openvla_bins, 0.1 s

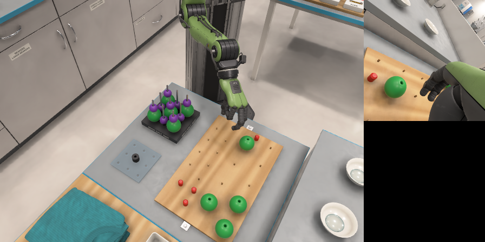R 160 -8 943, -18 74 64, 45 64 -62, 59, tips 15 10 124, 24 84 125, 6 84 125, -10 40 66. Base. Camera 843, 0 -62 -79

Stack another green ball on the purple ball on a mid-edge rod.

142 140 128 127 123 123 155 128 128 128 128 128 128 128 128 128 128 128 128 128 128 128
